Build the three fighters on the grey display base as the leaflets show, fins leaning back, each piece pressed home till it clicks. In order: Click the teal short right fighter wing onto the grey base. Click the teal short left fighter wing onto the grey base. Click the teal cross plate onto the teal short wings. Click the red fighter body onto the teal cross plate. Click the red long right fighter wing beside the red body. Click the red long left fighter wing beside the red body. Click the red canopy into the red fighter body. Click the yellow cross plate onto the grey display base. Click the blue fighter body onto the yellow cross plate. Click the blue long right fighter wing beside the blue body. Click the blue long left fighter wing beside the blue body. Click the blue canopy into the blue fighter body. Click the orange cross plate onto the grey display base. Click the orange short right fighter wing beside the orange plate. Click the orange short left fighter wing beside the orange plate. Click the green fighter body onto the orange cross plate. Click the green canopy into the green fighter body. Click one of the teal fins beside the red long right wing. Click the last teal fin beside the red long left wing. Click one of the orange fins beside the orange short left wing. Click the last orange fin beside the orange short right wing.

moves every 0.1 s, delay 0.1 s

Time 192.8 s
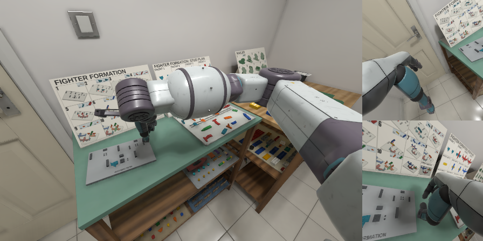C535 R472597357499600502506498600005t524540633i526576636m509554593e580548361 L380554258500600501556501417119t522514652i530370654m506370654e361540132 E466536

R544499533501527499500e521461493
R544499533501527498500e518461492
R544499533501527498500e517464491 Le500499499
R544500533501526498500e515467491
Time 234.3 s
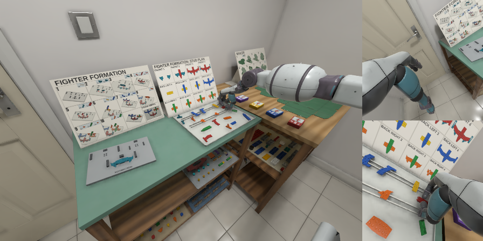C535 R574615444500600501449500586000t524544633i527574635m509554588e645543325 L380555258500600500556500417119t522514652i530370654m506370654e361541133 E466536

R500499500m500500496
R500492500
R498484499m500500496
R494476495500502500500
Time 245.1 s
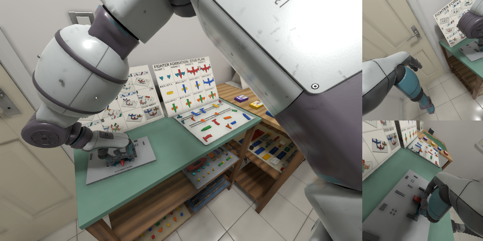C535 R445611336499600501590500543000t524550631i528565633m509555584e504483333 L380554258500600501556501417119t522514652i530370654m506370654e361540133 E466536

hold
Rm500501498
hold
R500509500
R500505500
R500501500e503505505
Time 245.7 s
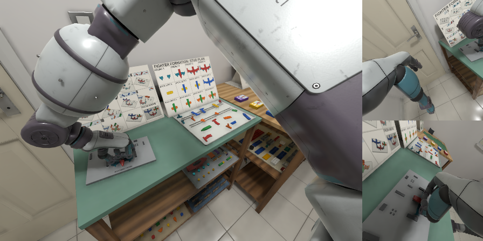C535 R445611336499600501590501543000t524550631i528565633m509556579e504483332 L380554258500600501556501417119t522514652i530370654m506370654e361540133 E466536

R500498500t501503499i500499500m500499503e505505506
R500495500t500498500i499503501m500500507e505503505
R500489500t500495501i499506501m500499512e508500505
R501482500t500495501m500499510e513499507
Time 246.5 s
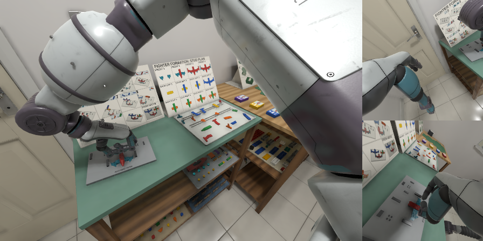C535 R449601338499600500590501543000t524545633i527571635m509554592e516484339 L380554258500600501556501417119t522514652i530370654m506370654e361540133 E466536

R547494526500497499500e561519528
R549498527500497499500e559514520
R549500527500497499500e560519518
R549500527500497499500e560516513
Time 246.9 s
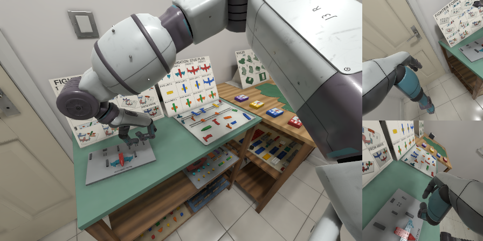C535 R467597348500600500588501547004t524541633i526576635m509554593e540490349 L380554258500600501556501417119t522514652i530370654m506370654e361540132 E466536

R549501527500497499500e561520511
R549500527501497499500e562523508
R550501527501496499500e560518502
R549501527501496499500e560521499
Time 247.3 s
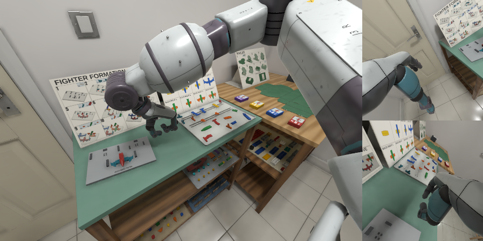C535 R487597359500600500586500551004t524540633i526576635m509554593e566499354 L380554258500600501556501417119t522514652i530370654m506370654e361540132 E466536

R548500526501496499500e560523496
R548501527501496499500e561530494
R548500527501496499500e560530490
R549500527501497499500e557527486
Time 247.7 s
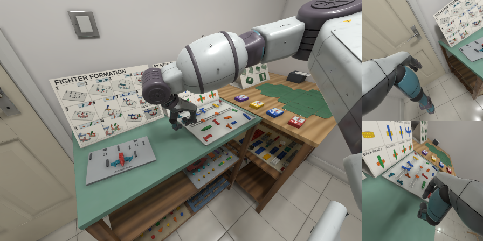C535 R508597370501600500583499556004t524540633i526576635m509554593e592509353 L380554258500600501556501417119t522514652i530370654m506370654e361540132 E466536

R549501526501497500500e554530483
R548500526501497500500
R549502527501497499500e550529478
R548502527501497499500e544527477
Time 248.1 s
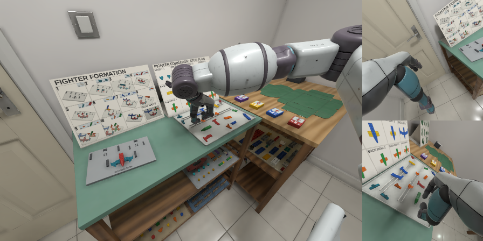C535 R528597382501600501580499560004t524540633i526576635m509554593e615521346 L380554258500600501556501417119t522514652i530370654m506370654e361540132 E466536

R546507526501497500500
R542510524501498500500
R534517518501498500500e525522483
R523522513e517518488
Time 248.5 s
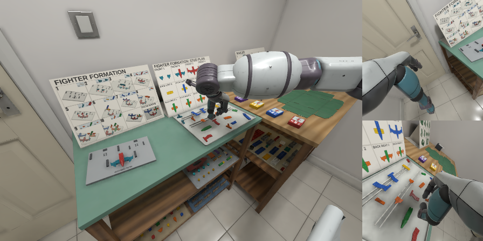C535 R548599392502600501578498563004t524540633i526576635m509554593e632531336 L380554258500600501556501417119t522514652i530370654m506370654e361540132 E466536

R512522507
R504517503
R500509501
hold
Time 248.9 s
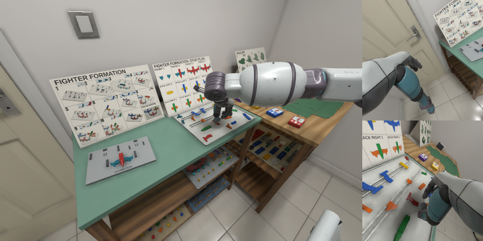C535 R554607396502600501577498564004t524540633i526576635m509554593e636536333 L380554258500600500556501417119t522514652i530370654m506370654e361540132 E466536

hold
hold
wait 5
R498504502
R496509503
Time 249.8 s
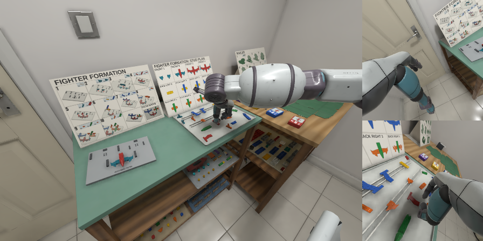C535 R554608396502600502577498564004t524540633i526576635m509554593e636536333 L380554258500600500556500417119t522514652i530370654m506370654e361540133 E466536

R496512504500499499500
R497513503
R498511502
R499508501
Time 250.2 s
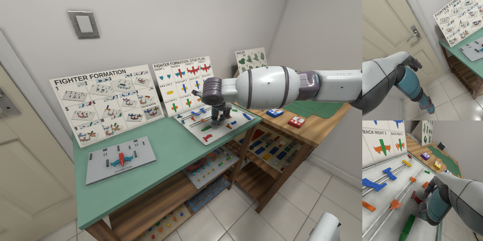C535 R553613397503600502576497565004t524540633i526576635m509554593e634537335 L380554258500600500556500417119t522514652i530370654m506370654e361540133 E466536

R500505501
R500504500
hold
hold
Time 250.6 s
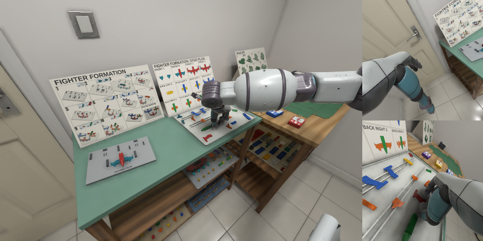C535 R553615398502600502576497565004t524540633i526576635m509554593e634537336 L380554258500600500556501417119t522514652i530370654m506370654e361540133 E466536

Rt500503500i500499500
Rt500507500i500495500
hold
hold
Rt500500499i500499499
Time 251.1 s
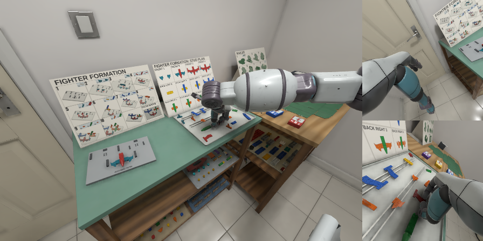C535 R553615398502600502576497565000t524544634i527575636m509554593e634537336 L380554258500600500556501417119t522514652i530370654m506370654e361540133 E466536

Rt501502498i501497498m500500497
Rt501503497i501496497m500499496
Ri501496498
Rm500500496
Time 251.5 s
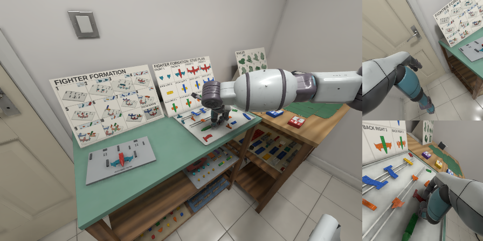C535 R553615398502600502576497565000t524544633i527575635m509554590e634537335 L380554258500600500556500417119t522514652i530370654m506370654e361540133 E466536

Rm500500496
Rm500500496
R500500500m500500496
R500493500
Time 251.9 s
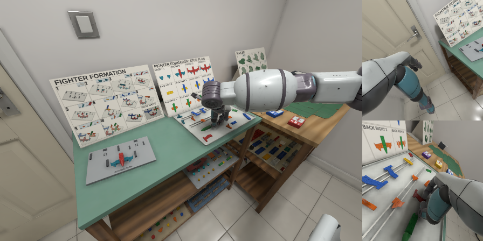C535 R553615398502600502576497565000t524544633i527575635m509554585e634537335 L380554258500600500556501417119t522514652i530370654m506370654e361540133 E466536

R499485499i500496499m500500496
R494476497500499500500
R488472493500497500500m500501497e497491501
R477471487500494500500e492489505
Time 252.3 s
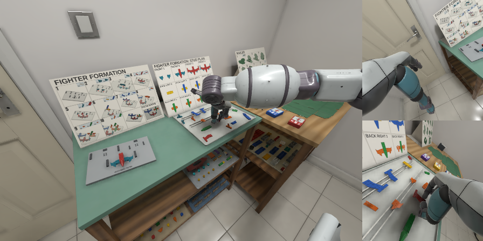C535 R551608397502600502576497565000t524543633i527574635m509554581e634537335 L380554258500600500556500417119t522514652i530370654m506370654e361540133 E466536

R466475481499491500500e488487509
R459481477499489500500m500501498e481487513
R455486475499487500500e477486515
R454493474499486500500e475489516
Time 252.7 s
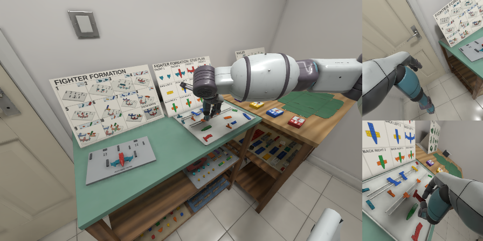C535 R537599389502600502566497575001t524543633i527574635m509555579e629531338 L380554258500600500556500417119t522514652i530370654m506370654e361540133 E466536

R453496474499485501500e474491516
R453499474499484501500e475491515
R453500473499482501500e474490514
R453501473499482500500e472492515
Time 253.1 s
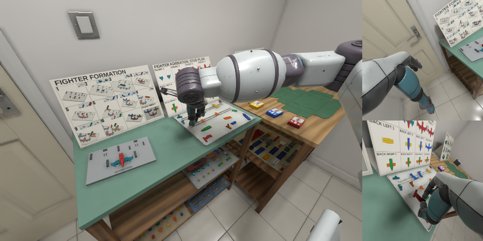C535 R517597378501600502548498588001t524543633i527574635m509556578e618527345 L380554258500600500556500417119t522514652i530370654m506370654e361540133 E466536

R453499474499482501500e469492514
R453501474499481501500e469492513
R453501474499481501500e469490512
R453500474499481501500e466491511
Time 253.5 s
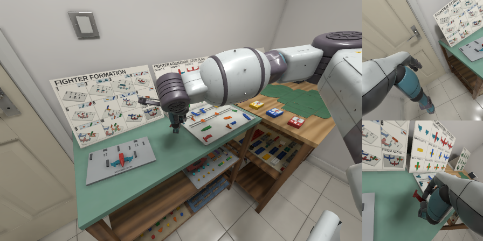C535 R497597367501600501522498597001t524543633i527574635m509556578e605523351 L380554258500600500556500417119t522514652i530370654m506370654e361540133 E466536

R453499474499482501500e467493511
R453501473498482501500e464494510
R453501474498482501500e464494509
R453500474499483501500e462494508
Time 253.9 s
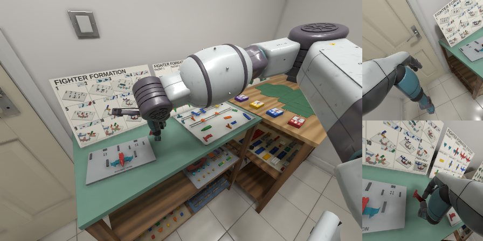C535 R478597355501600500496500600001t524543633i527574635m509556578e590519356 L380554258500600500556500417119t522514652i530370654m506370654e361540133 E466536

R453500474499484501500e460496507
R453501474499485501500e459497506
R453503475499486501500e458499505
R456508476499488501500e456501503
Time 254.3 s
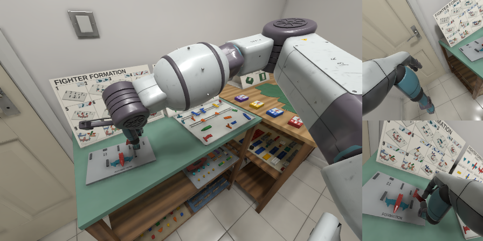C535 R458598344501600499474501596001t524543633i527574635m509556578e572517359 L380554258500600500556500417119t522514652i530370654m506370654e361540133 E466536

R460513478500490501500e459505503
R470520484500493501500e469510503
R480523490500495501500e477513502
R491522496e490512503
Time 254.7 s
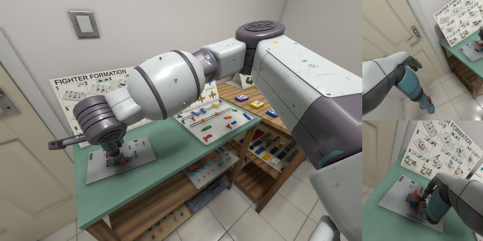C535 R443604336501600499462501592001t524543633i527574635m509556578e555518361 L380554258500600500556500417119t522514652i530370654m506370654e361540133 E466536

R497517499e496510502
R500510500
hold
hold
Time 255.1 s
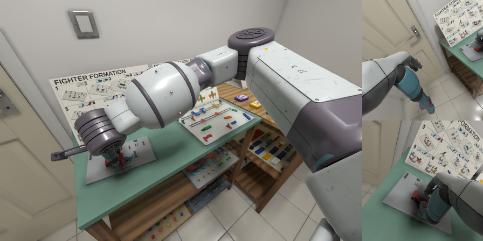C535 R442610335501600499460501592001t524543633i527574635m509556578e551523361 L380554258500600500556500417119t522514652i530370654m506370654e361540133 E466536

hold
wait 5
R501500500499500502500
R501501500499500504500
R502503500
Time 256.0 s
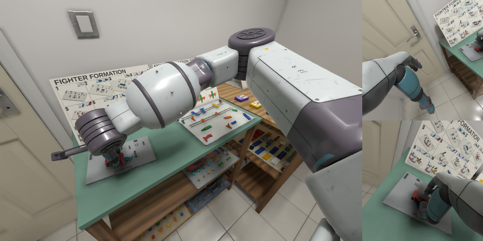C535 R442610335500600499460501592001t524543633i527574635m509556578e552523361 L380554258500600500556500417119t522514652i530370654m506370654e361540133 E466536

R501506500499499502500
R500506500
R500505500500500500500
hold
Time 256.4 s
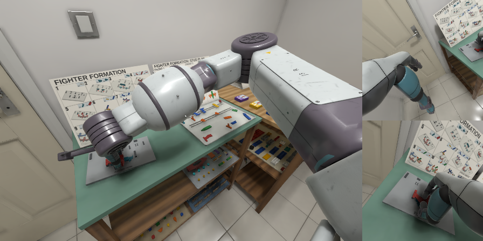C535 R442612335496600497460501591001t524543633i527574635m509556578e555525362 L380554258500600500556500417119t522514652i530370654m506370654e361540133 E466536

R500503499
hold
R499502500
R499502501t500503500i501496498
R500502501
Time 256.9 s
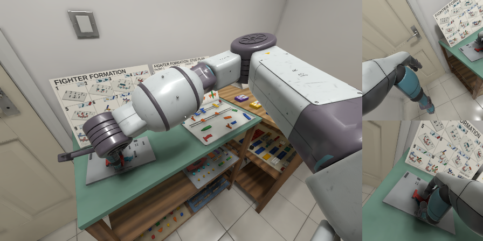C535 R442612335497600498460501592001t524543633i527574635m509556578e554526362 L380554258500600500556501417119t522514652i530370654m506370654e361540133 E466536

R501502501
Rm500500501
Rm500500502
R500502500
Rm500499503
hold
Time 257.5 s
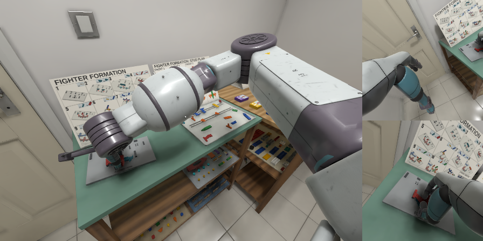C535 R442612335496600498460501592001t524543633i527574635m509556580e554526362 L380554258500600500556501417119t522514652i530370654m506370654e361540133 E466536

hold
R500501500m500500501
R500500500t500502500i500497499
Rt500501500i500499500
Rt500499500i500501500
Rm500500499
Rt500498500i500502500
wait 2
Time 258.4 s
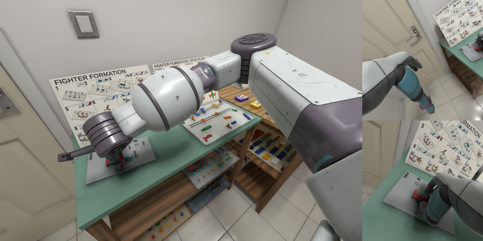C535 R442612335497600498460501592002t524542633i527575635m509555581e554526362 L380554258500600500556500417119t522514652i530370654m506370654e361540133 E466536

R500497500
R500494500t500502500i500498500m500500512e500494499
R500495500501498498500t500506500i500495500e499490499
R500498500502497497500e496493499
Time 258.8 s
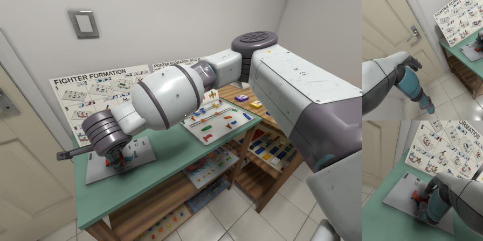C535 R442610335497600498460501592002t524542633i527575635m509554587e554524361 L380554258500600500556500417119t522514652i530370654m506370654e361540133 E466536

Ri500495500
Rt500503500i501495500
R500500501500500499500t500503500i501495500
R501502500t500504500i501495500
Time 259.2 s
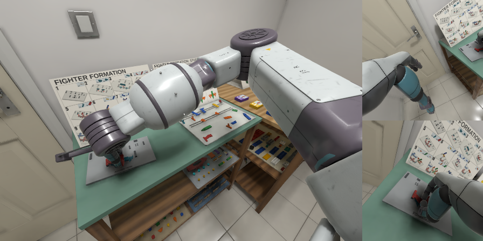C535 R442610335499600499458500591000t524548633i527569635m509555593e553523361 L380554258500600500556500417119t522514652i530370654m506370654e361540133 E466536

R500505500t500500499i500499500
R500508500t500502498i500497499m500499498
R500510500t501505497i501495498m500499496
R501512499t501506497i501495498
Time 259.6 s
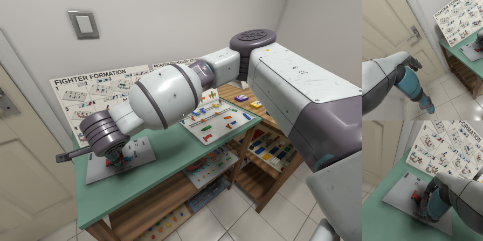C535 R442611336500600500458500591000t524549632i528566634m509554592e553524362 L380554258500600501556501417119t522514652i530370654m506370654e361540133 E466536

Rt501506498m500500496
Rm500500496
Rm500500496
Rm500500496
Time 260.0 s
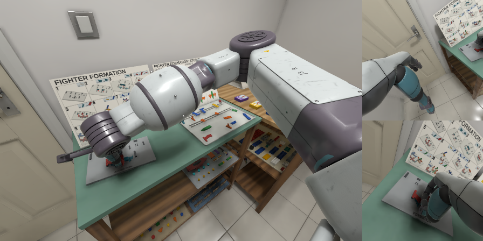C535 R442611336499600500458500591000t524550631i528566633m509554587e553524362 L380554258500600501556501417119t522514652i530370654m506370654e361540133 E466536

R500510499m500500496
hold
Rm500500496
R501505499
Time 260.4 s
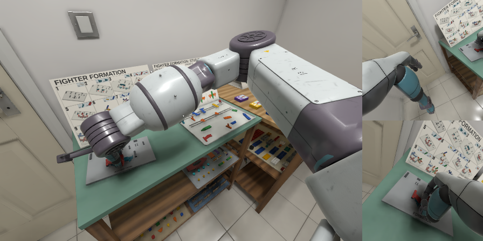C535 R442611336499600500458500591000t524550631i528565633m509554583e553524362 L380554258500600501556501417119t522514652i530370654m506370654e361540133 E466536

R501501499
R500498499t501502499i500498500m500500502
R500495499t500498500i499503501m500500508
R501488499t500495501i499506501m500501510e501491498
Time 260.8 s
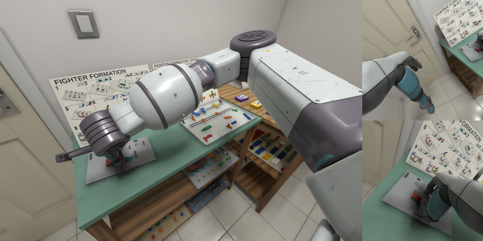C535 R442611335500600499458501591000t524550632i528566634m509554581e553524361 L380554258500600500556500417119t522514652i530370654m506370654e361540133 E466536

R502482500t500495501m500500508e505487498
R509476504m500500503e517485498
R519474508m500500503e528485497
R533477514t500496500i499504500e544490496
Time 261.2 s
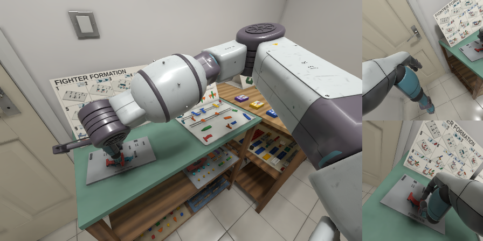C535 R445603336500600500457500590000t524545633i527571635m509554590e556519361 L380554258500600500556500417119t522514652i530370654m506370654e361540133 E466536

R544483518e558497495
R551493521499500500500e566503492
R553497522e568507488
R553500522499501499500e566510485
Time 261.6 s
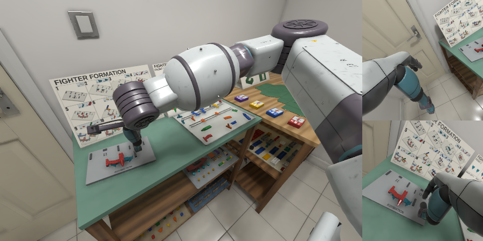C535 R463597344499600499457500590003t524542633i527575635m509554592e578518358 L380554258500600501556501417119t522514652i530370654m506370654e361540132 E466536

R553500522e565512481
R553500522e567514477
R553500522e565517473
R553501522e563519469
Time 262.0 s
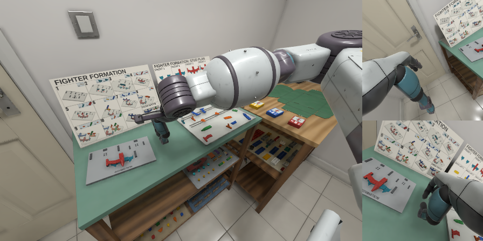C535 R485597353500600499458501591003t524542633i527575635m509554592e607523351 L380554258500600501556501417119t522514652i530370654m506370654e361540132 E466536

R553501522499501499500e559521466 Le500499500
R553501521e557522463
R552499522
R552501521499500500500
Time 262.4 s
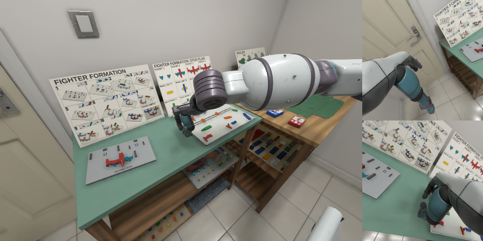C535 R508597362500600498459502591003t524542633i527575635m509554592e632531336 L380554258500600501556501417119t522514652i530370654m506370654e361540132 E466536

R552502522
R551506521
R548510520500501499500
R538516516
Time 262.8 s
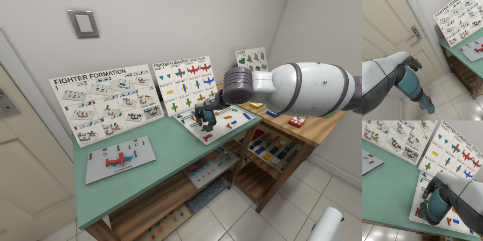C535 R529598371500600497459503591003t524542633i527575635m509554592e650542319 L380553258500600501556501417119t522514652i530370654m506370654e361540132 E466536

R527521511
R514521506
R506518503
R501510501
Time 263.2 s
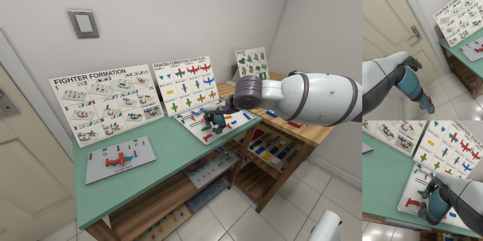C535 R539606375501600497459503591003t524542633i527575635m509554592e657547309 L380553258500600500556501417119t522514652i530370654m506370654e361540133 E466536

hold
hold
hold
R500500500
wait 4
R499504500t500499500i500501500
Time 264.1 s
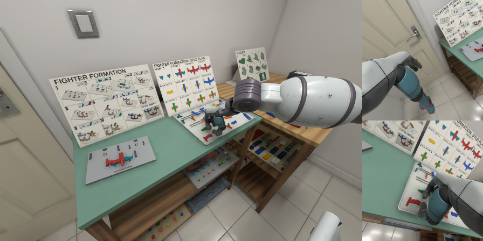C535 R539608375501600497459503591003t524542633i527575635m509554592e657547309 L380553258500600500556500417119t522514652i530370654m506370654e361540133 E466536

R497508499501500501500
R496511499
R497512499501499500500t500499500
R499511500501499500500
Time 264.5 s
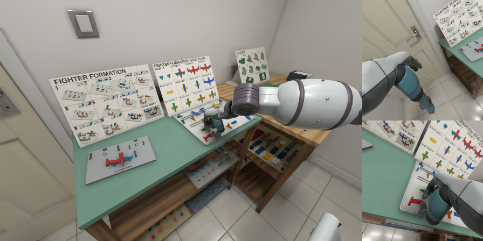C535 R538611375500600498459502591004t524541633i527576635m509554592e657547310 L380553258500600500556500417119t522514652i530370654m506370654e361540133 E466536

R499508500
R500505500
R500504500
hold
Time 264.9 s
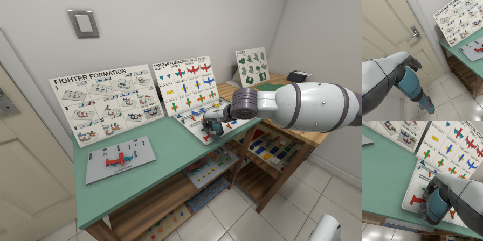C535 R538614375500600499458501591004t524540633i527576635m509554592e657547310 L380553258500600500556500417119t522514652i530370654m506370654e361540133 E466536

Rt500502500i500498500
Rt500505500i500495500
hold
Ri500495500
Rt500500499i500499499
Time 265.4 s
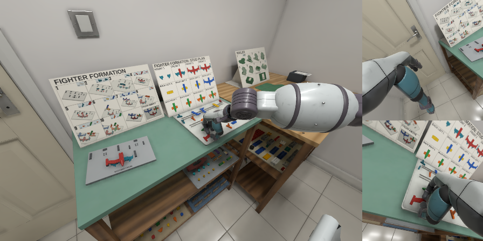C535 R538614375500600499459501591001t524543633i527574636m509554592e657547310 L380553258500600500556501417119t522514652i530370654m506370654e361540133 E466536

Rt501502498i501497498m500500497
Rt501503498i501496498m500499496
Rt501504498
Rm500500496
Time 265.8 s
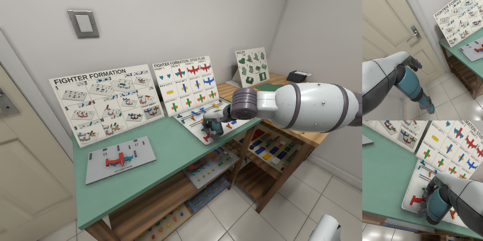C535 R538614375500600499459501591001t524542633i527573636m509554589e657547310 L380553258500600500556500417119t522514652i530370654m506370654e361540133 E466536

Rm500500496
Rm500500496
R500500499m500500496
R500494499
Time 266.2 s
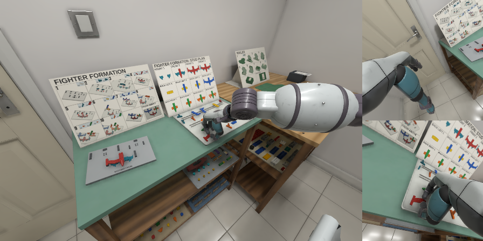C535 R538614375500600499459501591001t524542633i527573636m509554585e657547310 L380553258500600500556501417119t522514652i530370654m506370654e361540133 E466536

R499485499m500500496
R494476498500496500500
R487472495500490500500i501496498m500501497
R478472491500482500500
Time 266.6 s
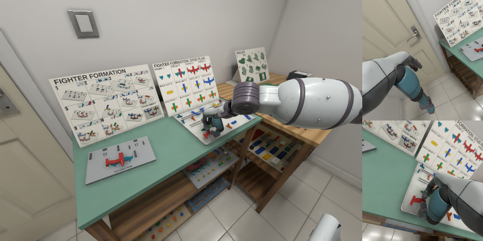C535 R536607374500600499455501589001t524542633i527573636m509554581e657547310 L380553258500600500556501417119t522514652i530370654m506370654e361540133 E466536

R471477488500476500500
R467483487499472500500
R467489488499471500500
R469493488499470500500
